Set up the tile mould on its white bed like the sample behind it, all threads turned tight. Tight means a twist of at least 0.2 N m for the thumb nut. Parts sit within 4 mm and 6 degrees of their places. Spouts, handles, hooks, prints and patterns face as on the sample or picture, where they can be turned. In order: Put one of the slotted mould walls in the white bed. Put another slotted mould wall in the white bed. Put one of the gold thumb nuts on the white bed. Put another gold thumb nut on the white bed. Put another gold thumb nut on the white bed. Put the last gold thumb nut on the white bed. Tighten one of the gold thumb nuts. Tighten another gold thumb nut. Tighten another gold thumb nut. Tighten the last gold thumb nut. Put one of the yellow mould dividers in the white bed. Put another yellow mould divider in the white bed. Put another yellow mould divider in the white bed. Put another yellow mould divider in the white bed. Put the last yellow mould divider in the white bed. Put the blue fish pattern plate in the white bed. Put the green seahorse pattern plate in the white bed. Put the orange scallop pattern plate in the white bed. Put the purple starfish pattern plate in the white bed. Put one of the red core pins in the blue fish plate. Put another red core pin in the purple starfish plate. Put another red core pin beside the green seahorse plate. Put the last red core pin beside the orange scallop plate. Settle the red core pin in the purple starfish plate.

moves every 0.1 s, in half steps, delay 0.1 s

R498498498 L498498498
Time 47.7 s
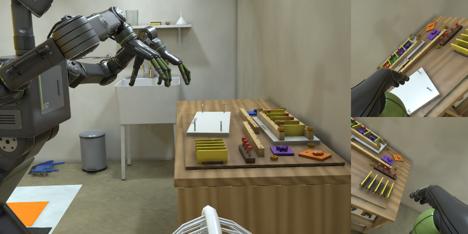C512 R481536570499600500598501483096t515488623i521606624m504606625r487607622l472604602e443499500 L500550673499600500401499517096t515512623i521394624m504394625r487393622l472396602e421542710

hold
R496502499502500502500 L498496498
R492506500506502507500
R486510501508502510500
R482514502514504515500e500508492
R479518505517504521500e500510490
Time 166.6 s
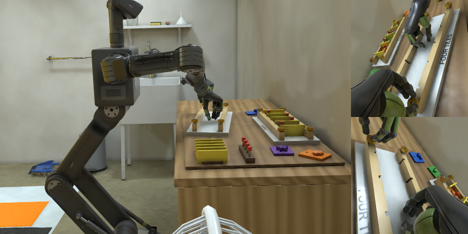C512 R542595709501600502580498560015t514532624i524562625m506562625r490541566l478539560e515522621 L536585764500600500438500578015t516467623i522442624m504434625r490456556l478458551e467534835

L499496496t499507501i501492502r500502506l500500504
Li501494502r500501504l500501504
Lm501500500
Li500498500r500500502l501502504
hold
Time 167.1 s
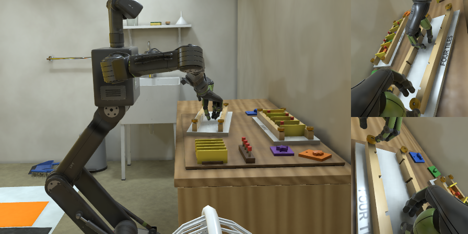C512 R542595709501600502580498560016t515532624i524562625m506562625r490541566l478539560e515522621 L537584764500600501438500578032t515477624i524430626m506429625r490459561l478459556e468534835

Lr500500502
Lr500500502
L496496499r500500502
hold
Lr500501501
L497498497r500501501
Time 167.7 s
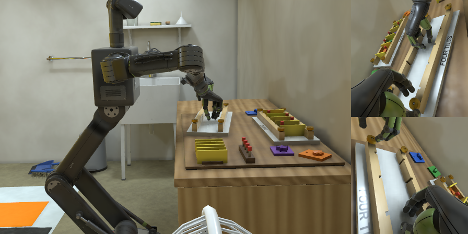C512 R542595709501600502580498560016t515532624i524562625m506562625r490541566l478539560e515522621 L536583764500600501438500578033t515477624i523429625m506429625r490459565l478461559e467534835

hold
R497498497 Lr500500501
R497506495 L500506498
R496516491498504502500 L502518498500498500500
R496524491497504505500 L502522498
R497524495 L500520498
R497524495 L517512494
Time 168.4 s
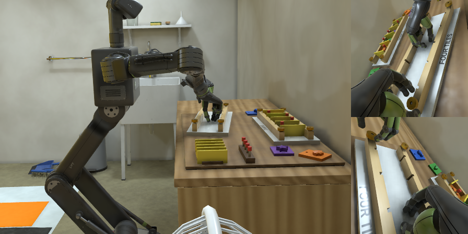C512 R541597708500600501581500558015t515532624i524562625m506562625r490541566l478539560e515523621 L536587763500600501437499578033t515477624i523429625m506429625r490460566l478461559e468535835

R497526495 L546506488
L553500470
Rt501498501 L542498452t498495499
L518498445t498485499
Rt502498502i500501501 L489498449t500474499
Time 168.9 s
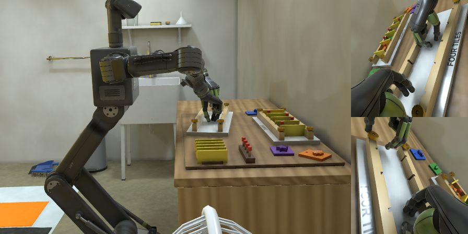C512 R541597709500600501581500558014t513532623i524562625m506562625r490541566l478539560e515524621 L544589759499600501437498577054t514498625i523429625m506429625r490460566l478461559e478537831

Rt504498502 L467498471t505464499
Rt505498502i500502501 L460496503t506461497
R497526495t505496502 L469498536t502486498
Rt504496501 L487500552t500504501
Rt504495501 L517500539t499511502
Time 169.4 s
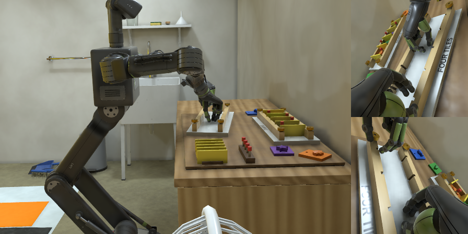C512 R542597708500600501581500559013t514534624i524562626m506562625r490541566l478539560e515524621 L537589757500600501437500578022t516466622i523429625m506429625r490460566l478461559e473536833

Ri500502500 L530500514
Rt505494502 L520498498
Lt499501500e506492499
Rt505494502i501502501
hold
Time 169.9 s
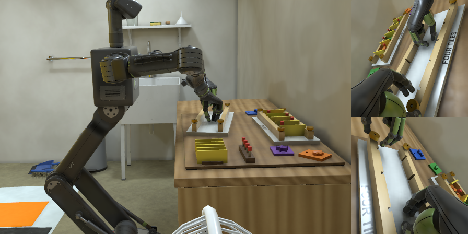C512 R542597708500600501581500559014t514533624i523562625m506562625r490541566l478539560e515524621 L540589762500600501437499578035t516479624i523429625m506429625r490460566l478461559e472536834

Rt505493502 Lt498498500
R500500498500500500500t505493502
R500500498t505493502 Lt498497500
Ri500501500
Rt499500499i500499499 Lt498496499
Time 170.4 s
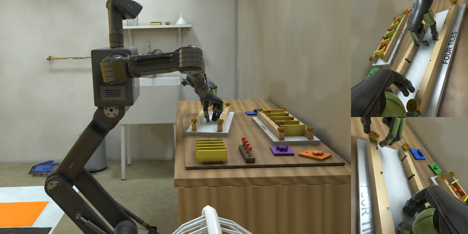C512 R542597708499600501581500559020t519528626i524563626m506562625r490541566l478539560e515523621 L541589762500600501437499578035t516479625i523429625m506429625r490460566l478461559e472535834

Rt498501499
Rt497502499
Rt497502500 Lt499497499
R500498498t497503500 L498494498
R499490496 L498478498t500497500
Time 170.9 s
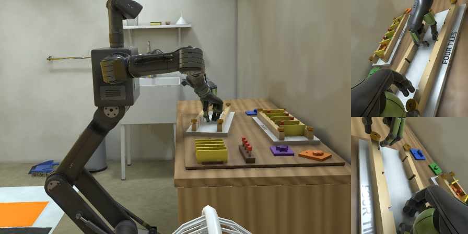C512 R542597709499600501581500559019t517529625i524562625m506562625r490541566l478539560e515524621 L541589762500600501437500578033t514477624i523429625m506429625r490460566l478461559e472535834

R499482496 L494464499
R498484498 L478472503t501499500
L468486505500502500500t501502500
L476494503
hold
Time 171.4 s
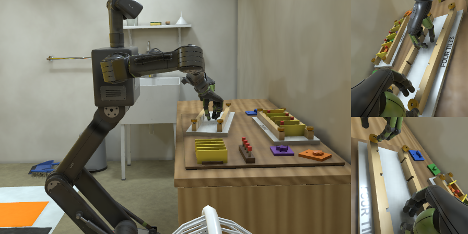C512 R542595708500600501581500559016t515531625i524562625m506562625r490541566l478539560e515522621 L537583763500600500438500578032t515476624i523429625m506429625r490460566l478461559e468534835

hold
L500500498
hold
hold
R498496498 L506494501
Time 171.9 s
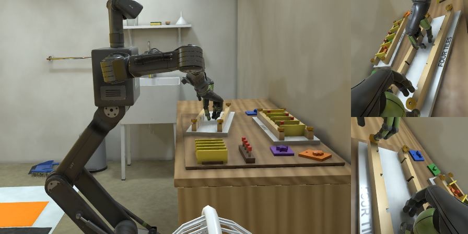C512 R542595708500600501581500559016t515531625i524562625m506562625r490541566l478539560e515522621 L537583763500600500438500578033t515477624i523429625m506429625r490460566l478461559e468534835

R498494498 L517490504
L521494503
L517504502
hold
L500500500
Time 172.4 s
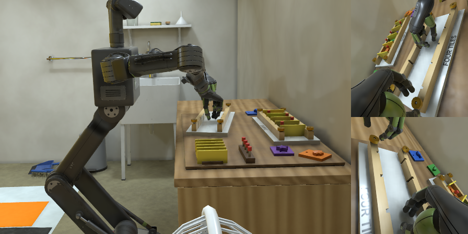C512 R542594708500600501581500559016t515531625i524562625m506562625r490541566l478539560e515522621 L541583764500600500438500578033t515477624i523429625m506429625r490460566l478461559e470534834

hold
hold
hold
R502510500500506500500 L499510496502498500500
R504522501500510500500 L499520496
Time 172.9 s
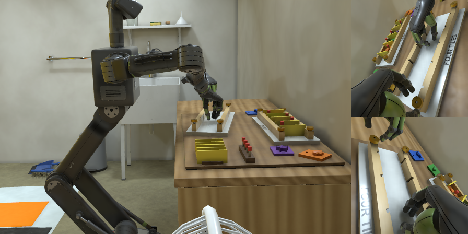C512 R542595708500600501581500558016t515531625i524562625m506562625r490541566l478539560e515522621 L541584765500600501437500578033t515477624i523429625m506429625r490460566l478461559e470534834

R502528502500508500500 L499522496
R500526498 L500518498
R497526497 L500512498500500498500
Rt502501500 L500506500
L502502500
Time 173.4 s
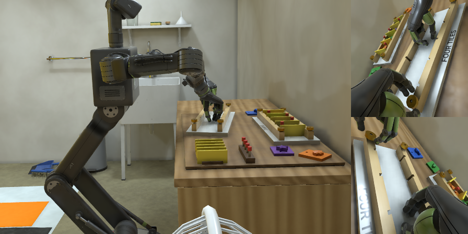C512 R543597709500600501584500554016t513531624i524562625m506562625r490541566l478539560e516525622 L541589764501600501437500578033t515477624i523429625m506429625r490460566l478461559e471536834

Rt503500500
R499526494t504500500 L502500498t500495500i500506500m500506500
Lt500497500i500503500m500501500
Rt504501501 Lt501485497i499508498m500507498r500500498l501500499
Lt500497500i500505500m500505500r500501500l501500501
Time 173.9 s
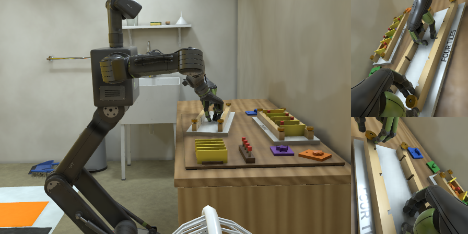C512 R543597709500600501584500554016t513531623i524562625m506562625r490541566l478539560e516525622 L541589764501600501437500578026t515474624i523433625m506432625r490460566l478461559e471536834

Rt505501501i499500500 Lt500498500m500504500
Lt500497499i501500500m500502499r500500501l500500501
Ri499500500 Lt502480493i499506497m500508496r500499498l500500498
Ri500500501 Lt503474490i498510496m500511495r500500497
Rt504499502 Lt503476491r500500497l501500497
Rt505498502 Lt502475491i499511497m499513495r500500497l501499497
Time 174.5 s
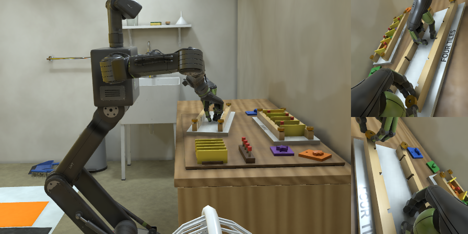C512 R543597709500600501584500554015t515533624i523562625m506562625r490541566l478539560e516525622 L541589765501600501437500578017t515468623i523438624m506435625r490460564l479461558e470536834

R497526495 Lm499514495r500500497
Lt503471488i498513496m499515494r500500497l500500498
Rt504497501 Lt504468485i497514494m500517492r500500497l500500498
Lt504466484m500518492l500500498
Rt504496501 Lt504465483i498515494m500520491r500499497l500499498
Lt503472489i499511497m500516494l500499498
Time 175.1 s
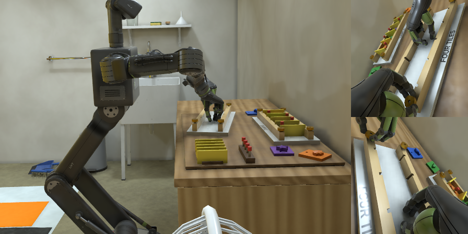C512 R543597709500600501584500554014t515533625i524562626m506562625r490541566l478539560e516525622 L541589765501600501437500578015t515467623i523440624m505435625r490460559l479460554e470536834

Rt504495501 Lt502476490i499509497m501515494l500499498
Lt502473489m501517493r499499499
Ri500500499 Lt502472488i498508497m501518492l500499499
Lt502470487i498509497m500519492r500499499
Rt503495501 Lt502472488m500518492r500499499
Li498508497r500498499
Lt501474489i498507497m500517492
R495524495t503494502 Lt501479492i499506498m500514494r500499500
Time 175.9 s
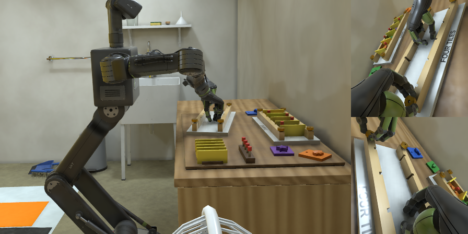C512 R543597709500600501584500554015t516532624i524562625m506562625r490541566l478539560e516525622 L541589765501600501437500578014t516467623i523442624m505435625r490457556l478458551e470536834

R495516495 Lt500492497i500502499m500505498r500501500
R495506497t503493502e501496504 Lt500501500i500499500m500499500
R496498499t502493502 Lt500503500i500497500m500497500
R496490499t501493502i500500501 Lt500504500i500495500m500495500
Lt500508500i500489501m500492500r500502503l500501501
Rt498501499 Lt500508500i500488501m501496500r500501506l501502505
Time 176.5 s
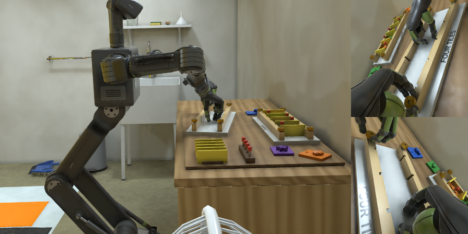C512 R543597709499600501584500554021t518526626i524562625m506562625r490541566l478539560e516523623 L541589764501600501437500578022t516471624i524438624m505431625r490458556l478458551e471536834

R498496498t498505499 Lt500505501i500493501m501500500r500501505l500502504
Ll501502504
Rt499503499 Lr500500502l500501504
Lr500500502
Lr500500502
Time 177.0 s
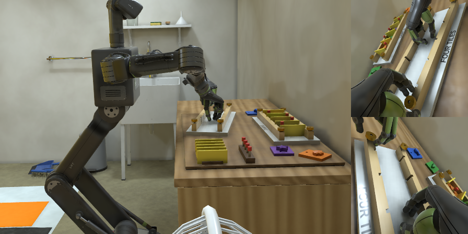C512 R543596709499600501584500554017t516531625i524562626m506562625r490541566l478539560e516523622 L541589764501600501437500578034t515478624i524429625m506429625r490459562l478461557e470536834

R496506499 Lr500500502l501500502
R495516497 L502498498r500500502
R495520497 L528496496r500500502
R497522497i500501500 L556494492500502502500
R497524497500500502500 L555496471
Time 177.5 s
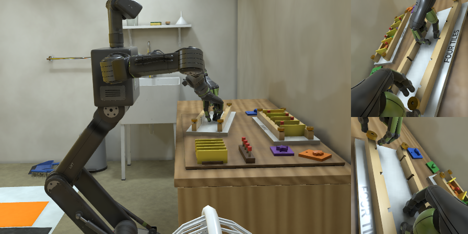C512 R543597709500600501584499554016t515531624i523562626m506562625r490541566l478539560e516524622 L545589764500600501437499578036t516480625i524429625m506429625r490460565l479461560e472536833

Rt500501501 L540498450t499494499e554500474
L508498445t502490499e535494482
Ri501502500 L476498456t506490499
Ri501501500 L455498492t503497500
Rt501500501 L452498525t501500500
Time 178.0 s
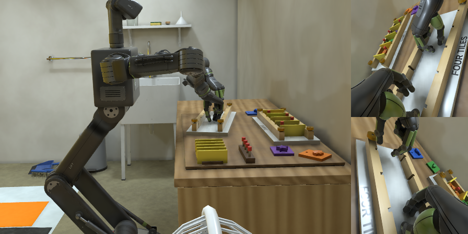C512 R543597709499600502584500554015t515533624i524563625m506562625r490541566l478539560e516524622 L546588755500600501438499578031t515475624i524429625m506429625r490460566l479461560e481536830

L469500546t500502500
L495500550
Rt502498501i499499500 L525500531t498503500
Rt502497501 L548500506
Rt503496501 L549498473500500500500t498499500
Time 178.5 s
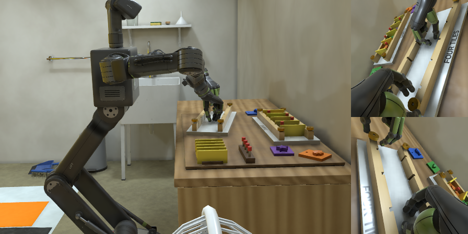C512 R543597710500600501584500554014t513534624i524563625m506562625r490541566l478539560e516525622 L545589764500600501437499578036t516481624i524429625m506429625r490460566l479461560e474536833

R499524494500500500500 L536498449
Rt504496501 L506498443t502489500
L475498452t507487500
Rt504497501 L454500486t509492500
L450498522t504498500
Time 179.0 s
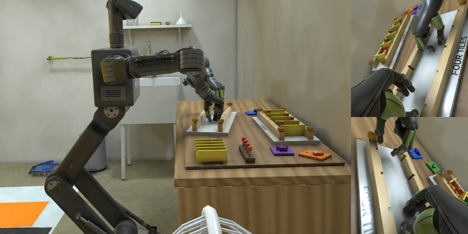C512 R543597709499600502584500555015t515532624i523562625m506562625r490541566l478539560e516524622 L548589754500600501438499578031t513475624i524429625m506429625r490460566l479461560e483537829

R495524497 L467498546t501502500
Rt503496502i501500500 L491500551
L502500536t499503500
Rt503495502 L500502516t499502500
hold
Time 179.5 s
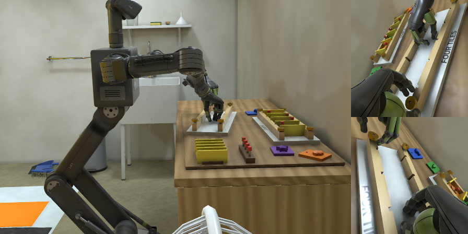C512 R543597709500600502584499555015t515533624i524562625m506562625r490541566l478539560e516525622 L542589765500600501437500578033t516477624i524429625m506429625r490460566l479461560e472536834

L498500498
Ri499500500 Lt500496500i500504500m500504500
Rt502494501 Lt500495500i500505500
Rt502493501 Lt501486497i499506499m500506498r500500499l500499498
Lt502475491i498511496m500512495r500500497l500500497
